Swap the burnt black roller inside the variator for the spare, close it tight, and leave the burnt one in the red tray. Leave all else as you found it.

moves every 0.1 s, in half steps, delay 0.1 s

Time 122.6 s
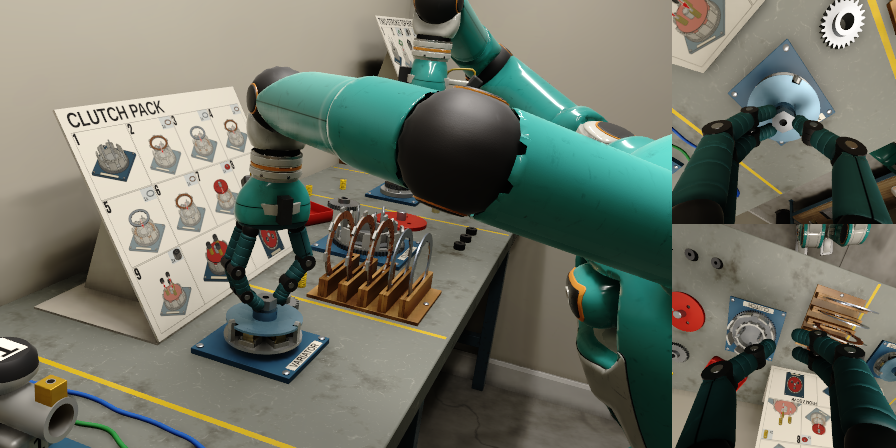C518 R538553512500600500495500400017t500482646i512516647m488516647e575521573 L487587436500600500578500563016t500517645i512484646m488485646e525524371

L498500499499380502500m500509497
L498500499500380500500
L499500498500380500500t500485494e505482503
L501500498500382500500i500510496m500508497
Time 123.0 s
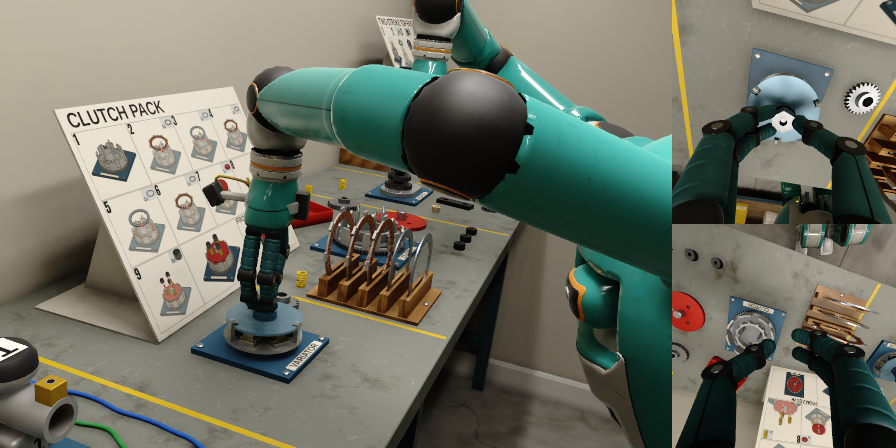C518 R538553512500600500495500400017t500482646i512516647m488516647e575521573 L487587436500600500499500600016t500517645i512484646m488485646e526521372

L501500498500382500500t500486494
L501500498500380500500t500487495i500509497
L501500498500380500500m500507498e506480508
L501500498500382500500
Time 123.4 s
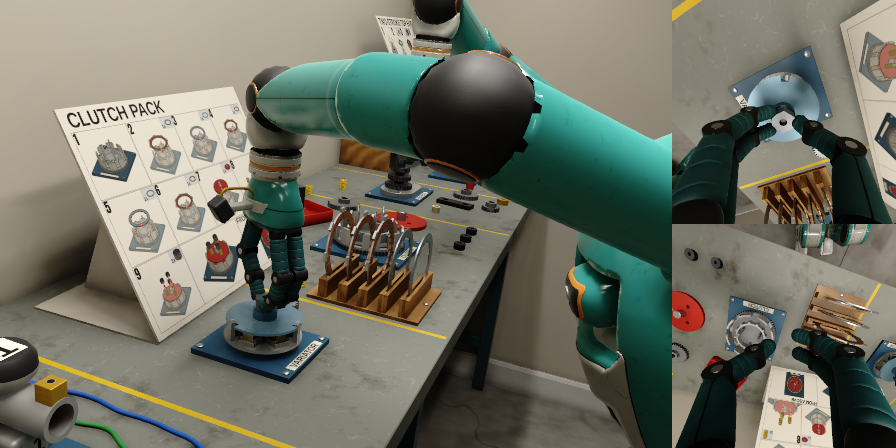C518 R538553512500600500495500400017t500482646i512516647m488516647e575521573 L487587436500600500421500562016t500517645i512484646m488484646e527517373

L501500498500382500500
L502500499500382500500
L502500501500380500500e509474513
L502500501501382498500t500488495i500508497
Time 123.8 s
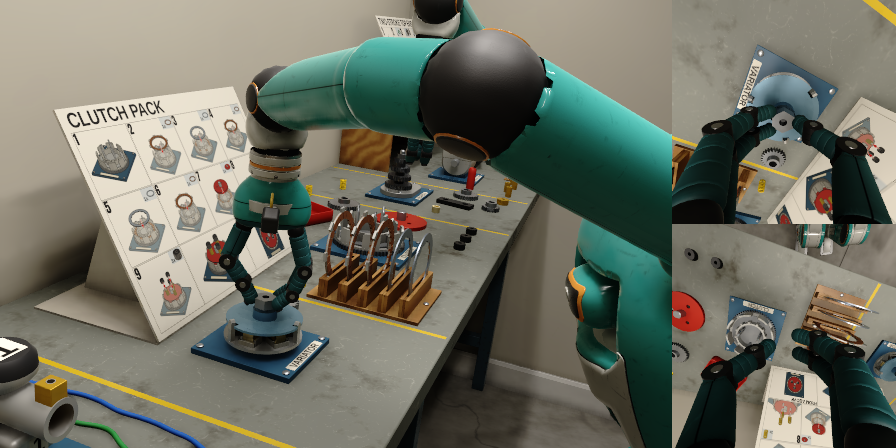C518 R538553512500600500495500400017t500482646i512516647m488516647e575521573 L487587436500600500403500477017t500517645i512483646m488484646e529513375

L502500501501382498500
L502500501500382500500m500506497
L503500503500382500500
L503500503501382498500e512474518
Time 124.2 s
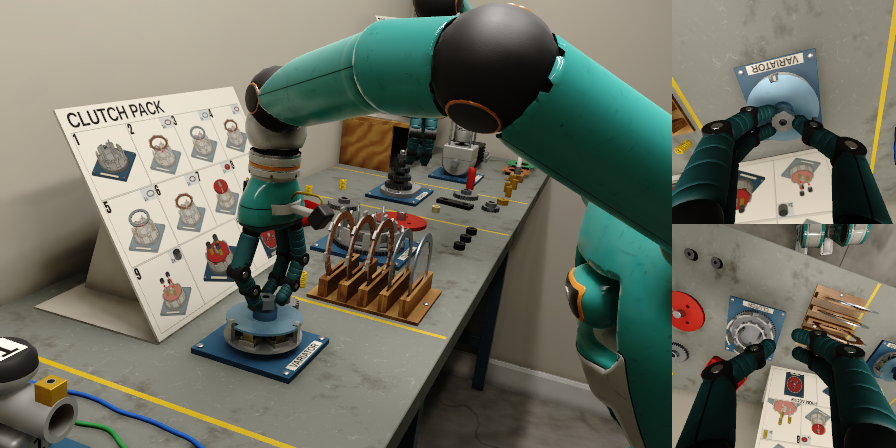C518 R538553512500600500495500400017t500482646i512516647m488516647e575521573 L487587436500600500457500410017t500517645i512483646m488484646e531509377

L501500502501390498500t500490496i500507497m500506498
L501498502500430500500t500496499i500502500m500502500
Lt500501500i500499500m500499500
Lt500502500i500498500m500498500
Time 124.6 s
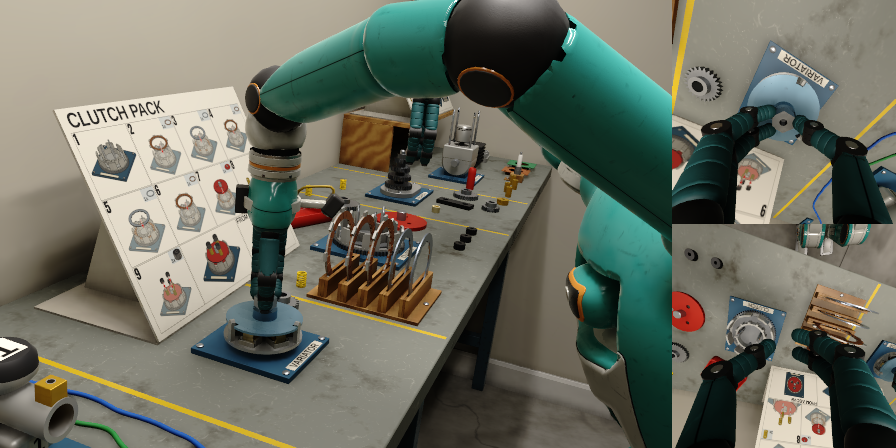C518 R538553512500600500495500400017t500482646i512516647m488516647e575521573 L487586436500600500509500400019t500519645i512483646m488483646e532505379

L501500502500500500500t500503500i500497500m500497500
Lt500503500i500495500m500496500
Lt500505499m500495500
Lt500504500i500496500
